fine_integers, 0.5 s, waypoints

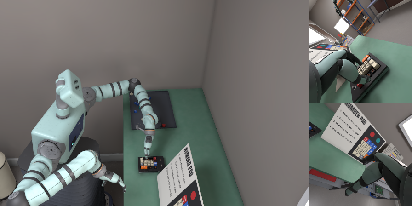R 419 -283 224, 0 0 -100, 100 0 0, 81, tips 13 -10 103, 18 89 104, 3 90 105. L 492 67 60, 4 -18 -98, -18 97 -18, 25, tips 13 -12 105, 13 -63 105, 5 -37 62. Camera 722 -985 1331, -14 76 -63, 98 21 3
41941,-28289,22402,-22200,-22207,14,8060,1260,-1037,10329,1783,8900,10427,338,8963,10528,49209,6725,5994,-2811,30933,-2853,2508,1283,-1203,10457,1305,-6265,10506,527,-3678,6235

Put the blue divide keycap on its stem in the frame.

41998,-28207,22377,-22216,-22190,34,8060,1258,-1031,10331,1784,8896,10429,337,8961,10529,41754,22209,5822,6188,30967,-2316,2224,1320,-1522,10398,1305,-6270,10504,524,-3692,6194
